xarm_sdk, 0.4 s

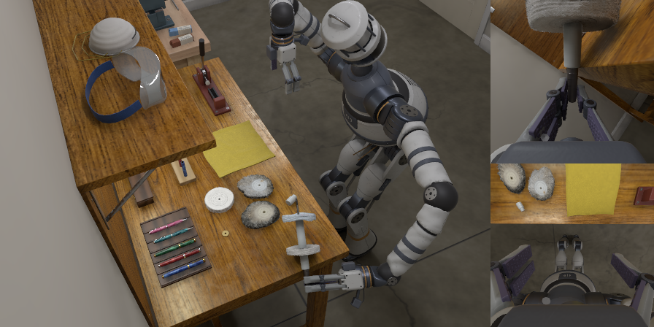R 343 -24 1115, 0 0 -100, 0 -100 0, 120. L 506 485 784, 94 -33 -4, -23 -57 -79, 14. Camera 867 1054 2057, -22 -63 -74, -92 39 -6
right.set_servo_cartesian([342.7, -24.1, 1114.8, -180.0, 0.0, -0.1])
right.set_gripper_position(850)
left.set_servo_cartesian([505.6, 485.2, 784.1, -93.1, -37.6, -107.2])
left.set_gripper_position(101)

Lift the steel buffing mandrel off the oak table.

right.set_servo_cartesian([354.4, 1.2, 1107.0, -174.5, -1.8, -0.1])
left.set_servo_cartesian([505.4, 485.1, 810.6, -93.2, -37.4, -107.1])
left.set_gripper_position(0)
